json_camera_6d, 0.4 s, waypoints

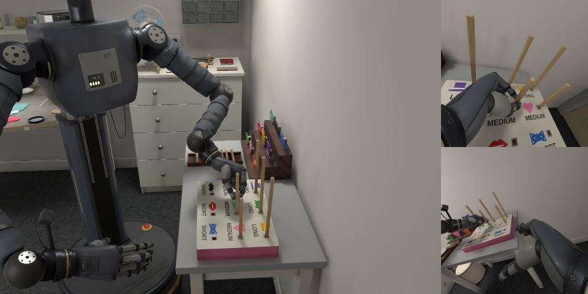R -224 234 844, 30 2 95, 95 5 -30, 96, tips 15 -12 123, 21 106 124, 4 106 125, -13 107 122, -28 104 102. L 50 145 1057, 9 89 -45, -99 3 -15, 0, tips 15 -37 124, 16 -56 125, 7 -45 63, -10 -43 56, -22 -42 51. Base. Camera 719, -1 -89 -46
{"right": {"position": [-0.224, 0.234, 0.844], "rotation": [0.057, -0.998, 0.005, 0.952, 0.053, -0.302], "gripper": 0.096, "thumb": [0.015, -0.012, 0.123], "index": [0.021, 0.106, 0.124], "middle": [0.004, 0.106, 0.125], "ring": [-0.013, 0.107, 0.122], "little": [-0.028, 0.104, 0.102]}, "left": {"position": [0.050, 0.145, 1.057], "rotation": [0.118, -0.462, -0.879, -0.989, 0.028, -0.148], "gripper": 0.000, "thumb": [0.015, -0.037, 0.124], "index": [0.016, -0.056, 0.125], "middle": [0.007, -0.045, 0.063], "ring": [-0.010, -0.043, 0.056], "little": [-0.022, -0.042, 0.051]}, "base": [0.000, 0.000, 0.000]}

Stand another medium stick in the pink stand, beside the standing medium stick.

{"right": {"position": [-0.224, 0.234, 0.844], "rotation": [0.070, -0.997, 0.011, 0.951, 0.063, -0.302], "gripper": 0.096, "thumb": [0.015, -0.012, 0.123], "index": [0.021, 0.106, 0.124], "middle": [0.004, 0.106, 0.125], "ring": [-0.013, 0.107, 0.122], "little": [-0.028, 0.104, 0.102]}, "left": {"position": [0.050, 0.156, 1.062], "rotation": [0.117, -0.463, -0.879, -0.989, 0.031, -0.148], "gripper": 0.000, "thumb": [0.018, -0.049, 0.120], "index": [0.018, -0.045, 0.121], "middle": [0.007, -0.044, 0.063], "ring": [-0.010, -0.043, 0.056], "little": [-0.021, -0.041, 0.052]}, "base": [0.001, 0.000, 0.000]}
